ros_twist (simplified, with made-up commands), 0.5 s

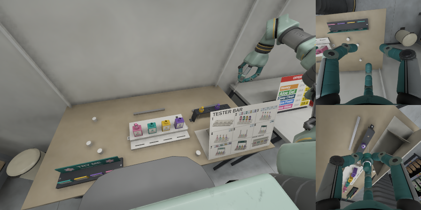R 520 -589 1157, 0 0 -100, -100 0 0, 25, tips 0 -22 146, 15 9 146, -19 10 146. L 335 459 1223, -1 0 -100, -42 91 0, 58, tips 0 37 147, 32 -18 146, -33 -18 147. Base. Head -12 48. Camera 103 -17 1518, 66 -14 -74, -21 -98 0

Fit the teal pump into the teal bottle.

right_twist: {linear: {x: -0.009, y: 0.104, z: -0.002}, angular: {x: 0.00, y: 0.01, z: 0.37}}
right_gripper: {position: 0.009}
right_thumb: {thumb_x: 0.000, thumb_y: 0.000, thumb_z: 0.000}
right_index: {index_x: 0.000, index_y: 0.000, index_z: 0.000}
right_middle: {middle_x: 0.000, middle_y: 0.000, middle_z: 0.000}
left_twist: {linear: {x: 0.000, y: 0.000, z: 0.000}, angular: {x: 0.00, y: 0.00, z: 0.00}}
left_gripper: {position: 0.058}
left_thumb: {thumb_x: 0.000, thumb_y: 0.000, thumb_z: 0.000}
left_index: {index_x: 0.000, index_y: 0.000, index_z: 0.000}
left_middle: {middle_x: 0.000, middle_y: 0.000, middle_z: 0.000}
cmd_vel: {linear: {x: 0.000, y: 0.000}, angular: {z: 0.000}}
head: {pan: 0.00, tilt: 0.00}
